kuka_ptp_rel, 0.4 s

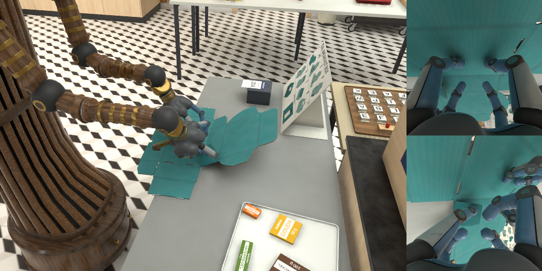R joints -24 20 31 77 24 -83 -73, 739 -70 53, 24 53 -81, 32 74 58, 15, tips 0 0 178, 34 0 132, 0 34 132, -34 0 132. L joints -19 6 -4 93 -12 -72 -20, 682 47 36, 49 1 -87, -62 70 -34, 69, tips 0 43 179, 43 0 179, 0 -45 179, -45 0 179. Torso joints 504. Base. Camera 967 -992 841, -18 78 -60, 97 23 0

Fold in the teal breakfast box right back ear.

R: PTP_REL {A1 -0.56, A2 0.96, A3 -0.41, A4 -3.13, A5 -0.82, A6 3.26, A7 1.45}
R: GRIP(13.0)
R: SET_thumb({thumb_x 0.0, thumb_y 1.4, thumb_z -1.6})
L: GRIP(78.0)
